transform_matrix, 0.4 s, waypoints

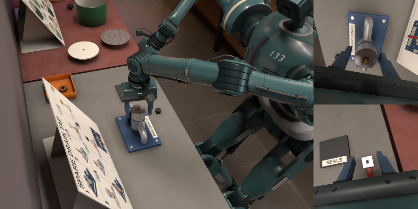R 418 -390 824, 65 1 -76, 1 -100 0, 52. L 501 -75 880, -1 1 -100, 99 -13 -1, 66. Base. Camera 776 726 1715, -28 -67 -68, -94 34 6
right matrix: 0.761 0.013 0.649 0.418 0.007 -1.000 0.012 -0.390 0.649 -0.005 -0.761 0.824; gripper: 0.052
left matrix: 0.127 0.992 -0.010 0.501 0.992 -0.127 0.008 -0.075 0.006 -0.011 -1.000 0.880; gripper: 0.066
base: 0.000 0.000 0.000

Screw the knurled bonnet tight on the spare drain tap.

left matrix: -0.019 1.000 -0.008 0.501 1.000 0.019 0.007 -0.075 0.008 -0.007 -1.000 0.880; gripper: 0.038
